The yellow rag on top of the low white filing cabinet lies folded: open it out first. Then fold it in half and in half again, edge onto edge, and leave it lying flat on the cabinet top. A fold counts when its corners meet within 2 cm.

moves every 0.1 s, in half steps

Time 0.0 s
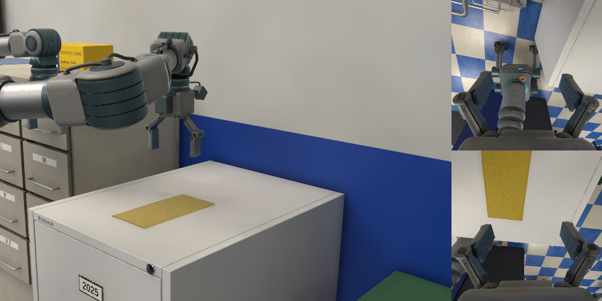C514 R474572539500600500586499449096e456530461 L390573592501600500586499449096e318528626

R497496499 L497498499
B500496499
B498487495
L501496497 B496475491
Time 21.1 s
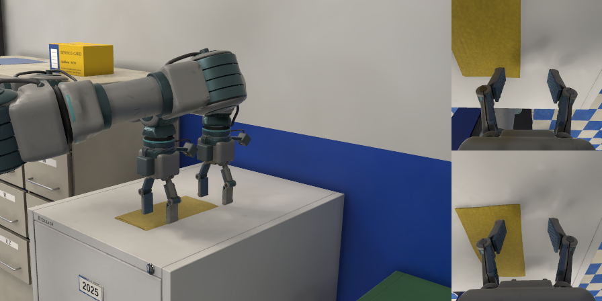C514 R496600555500600501575500433064e494525477 L468599524501600500575499434065e399546565

hold
hold
hold
hold
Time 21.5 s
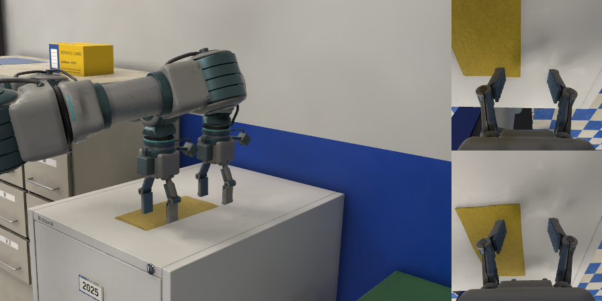C514 R496600556500600500575500433064e494526477 L468599524500600500575500434065e399546565

R496496500 L497498502
R495496503 L495498503
hold
hold
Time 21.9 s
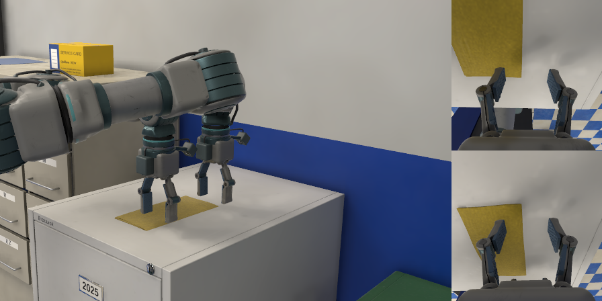C514 R495600556500600500575500433064e493526478 L467600524500600500575500434065e399546566

hold
R496492498 L465486527
R494488499500504500507 L432474557e444486564
R480486499499530498500 L413468575e424482577
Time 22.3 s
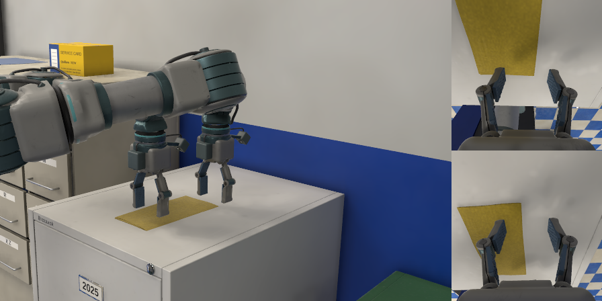C514 R495600556500600500574500433064e493525477 L463598528500600500575500434065e393544573

R466486495499560498513 L406464579e413486575
R459488491500572500500 L402462581e407486569
R456490490500574500507 L401460580
R455496489498574501500 L400458578
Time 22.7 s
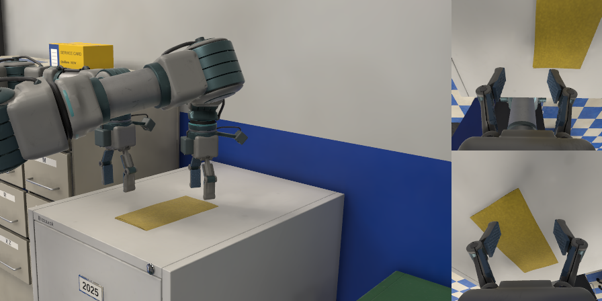C514 R487598554501600500532500405085e493521477 L440590548501600500575499433065e371541589

R453496490501574502505e492486510 L402454577
R453500490501574502500e490484511 L401452572
R453502490500574500500e490488511 L404450566
R454506491498574501500e489488512 L419458552
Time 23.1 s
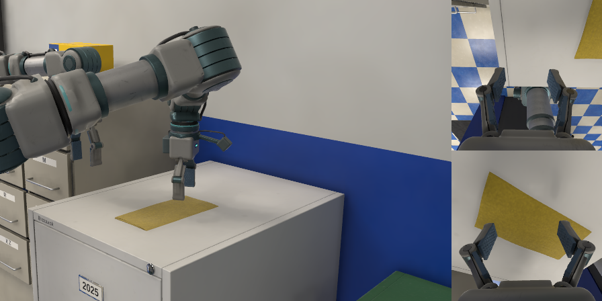C514 R477598552501600500476500403090e491517478 L419580563502600500575499433065e347537597

R457504492500572500500e488488515 L443464537
R466506491500558500500e490492514 L469478518
R477506493501542502500 L490492504
R490502495501522502500
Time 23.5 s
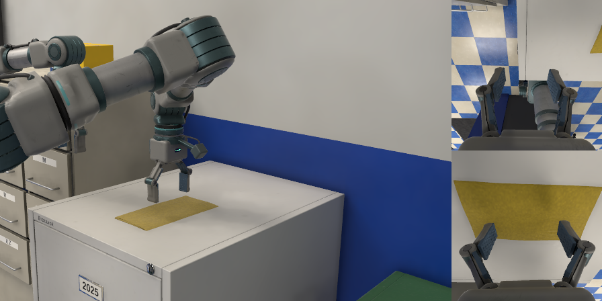C514 R470600551501600500436500423090e489513479 L411576568501600500575499433065e338535598

R497500495
hold
R499496498500500500500
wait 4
R501498497 L501498497
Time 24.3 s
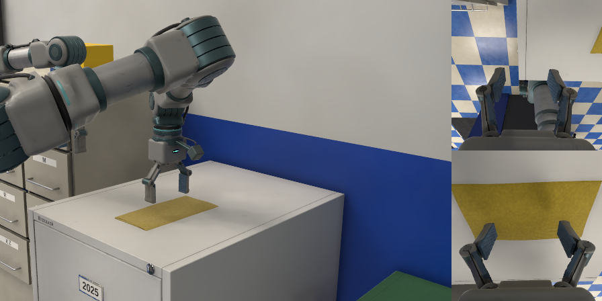C514 R469600551500600500434500425090e489513480 L411576568501600500575500433065e338535598

R502498496 L502498496
hold
hold
L499496498
hold
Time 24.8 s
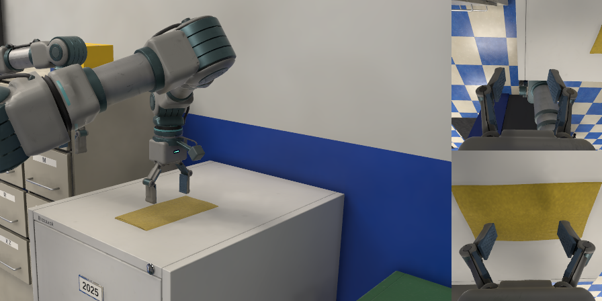C514 R469601551500600500434500425090e489513479 L411576568501600500575500433065e339535598

R499508498
R496528498500502500500
R494536499
R497532499
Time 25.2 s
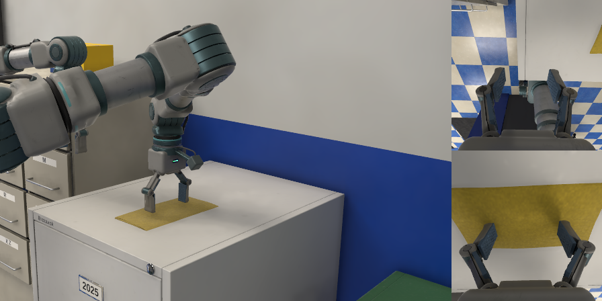C514 R469607551500600499434500425090e489516481 L412576568501600500575500433065e339535598

R499522498
R498514497
R501504494500492500500
R510502489500476500500
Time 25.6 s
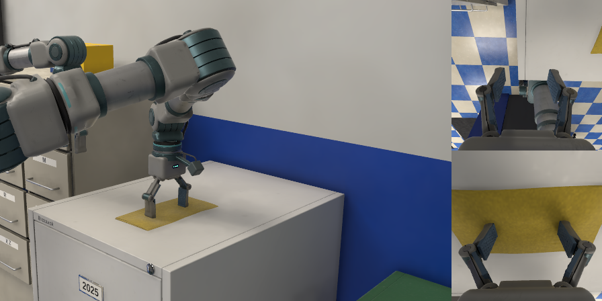C514 R469609550500600500437500422090e489518481 L411576568501600500575500433065e339535598

R515500486500466500500
R515500483500462500500
R515502483500462500500
R515500483500462500500
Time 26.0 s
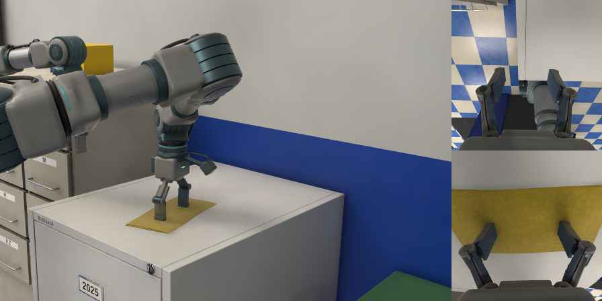C514 R472609548500600500461500408090e492520478 L411576568501600500575500433065e339535598

R515500483500462500500
R515500483500462500500
R515500483500462500500
R515502483500460500500
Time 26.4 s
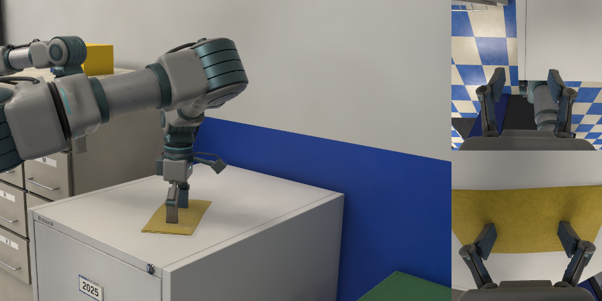C514 R476609545500600500489500401090e495522474 L411576568501600500575500433065e339535598

R515500483500460500500
R515500483500462500500
R515500483500462500500
R515500483500462500500
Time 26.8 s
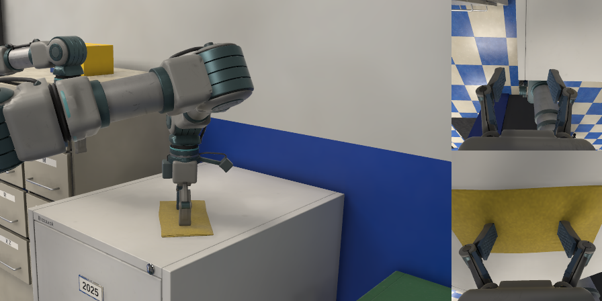C514 R479609542499600500518500402090e497523470 L411576568501600500575500433065e339535598

R515502483502462499500
R515500483502462499500
R514500484500462500500
R514500484500462500500
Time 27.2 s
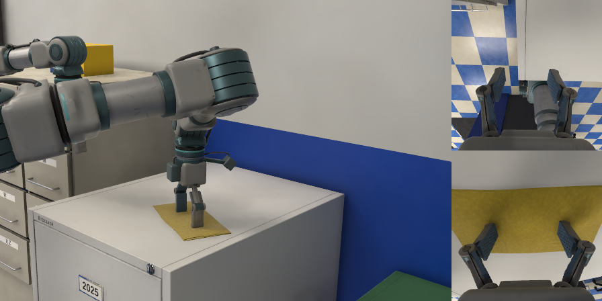C514 R482609539500600500541500409090e499525466 L411576568501600500575500433065e339535598

R514500484500462500500
R515500483500462500500
R515500483500462500500
R515500483500460500500
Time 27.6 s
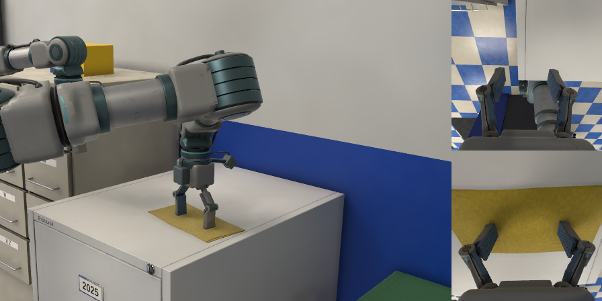C514 R485609536499600500568500427090e500526462 L411576568501600500575500433065e339535598

R519500481500470500500
R524502475500486500500
R528500470
R530500469
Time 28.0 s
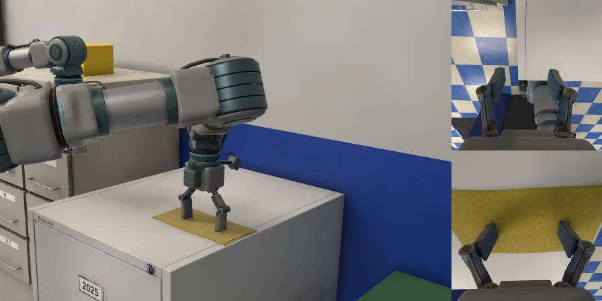C514 R491609531499600500575500434090e502527457 L411576568501600500575500433065e339535598

R528502473
R522500479
R514500484499500498500
R506500491
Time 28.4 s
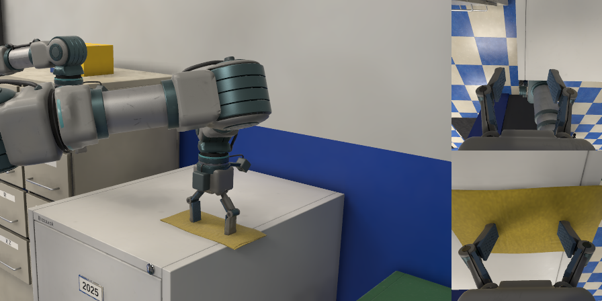C514 R495609528500600500575500434090e503528452 L412576568501600500575500433065e339535598

hold
hold
R502478496
R510458489502500503490
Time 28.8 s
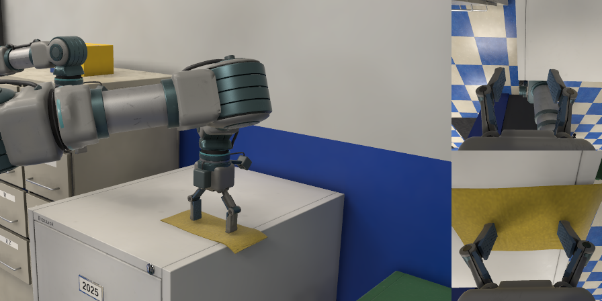C514 R495607528500600499575500434090e503527451 L412576568501600500575500433065e339535598

R530450469514500515480
R552452448524500527466
R570460434534500538500
R576474430541500545463e498544392
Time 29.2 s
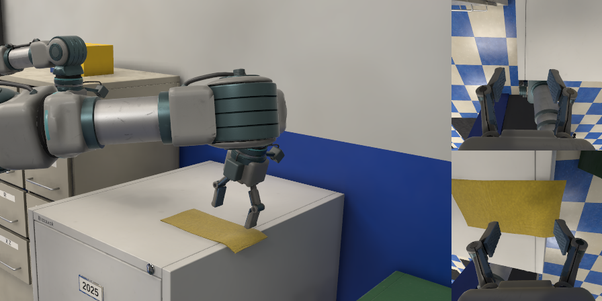C514 R506598518481597516573525436080e505530430 L412576568501600500575500433065e339535598

R576496433543500549500e492548417
R569516437542500547500e493554448
R547534455536500538500e496550483
R525544477529500531500
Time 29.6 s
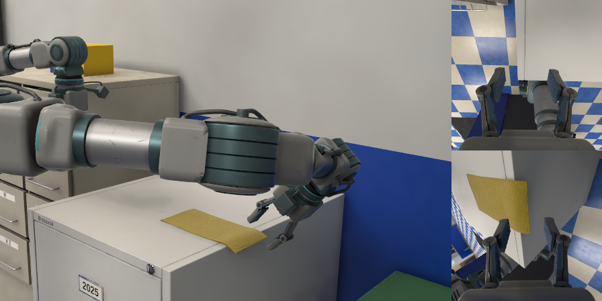C514 R521602505448573545555569452053e503541417 L412575568501600500575500434065e339535598

R502538496520500520500
R489532505512500511500
R490514506
hold
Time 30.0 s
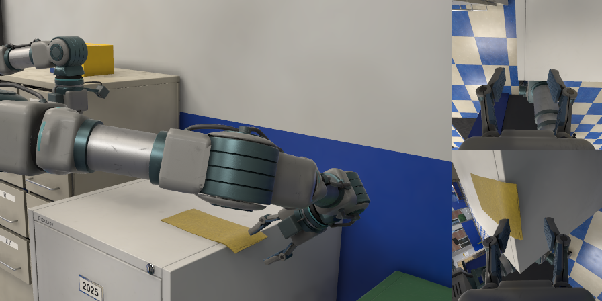C514 R521608505442564550549577458053e503547419 L412576568501600500575500433065e338535598

R496494500500500500500
hold
R495496503
R483494514
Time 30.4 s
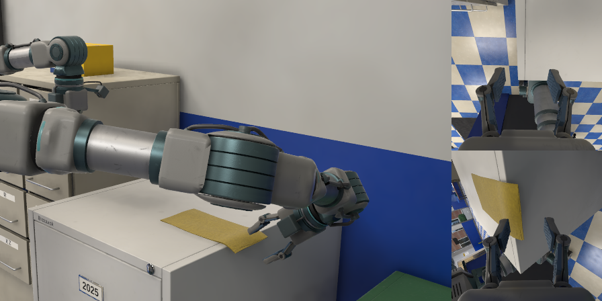C514 R520608506442564550548577458053e503547419 L412576568501600500575500433065e339535598

R470492524500502500488
R470492524
R479494518500500500466
R488494510
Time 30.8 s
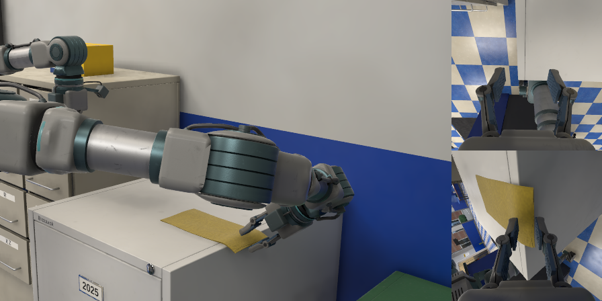C514 R515607511442564551548577458018e503546419 L412576568501600500575500433065e339535598

R493494504500500500474
R496492500
R496492500
R496492500
